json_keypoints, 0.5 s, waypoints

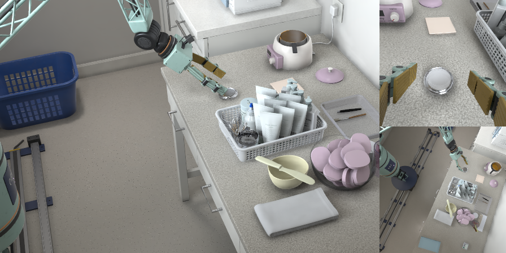R 931 374 831, 73 -20 -66, -26 -97 0, 105. Camera 377 -1449 2098, 18 77 -61, 96 -27 -7
{"arm": {"points": [843.2, 398.0, 909.7, 946.9, 434.4, 830.7, 914.2, 313.7, 831.2]}}

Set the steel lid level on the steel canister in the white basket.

{"arm": {"points": [863.6, 398.2, 867.3, 967.4, 435.1, 788.8, 935.1, 314.3, 788.9]}}
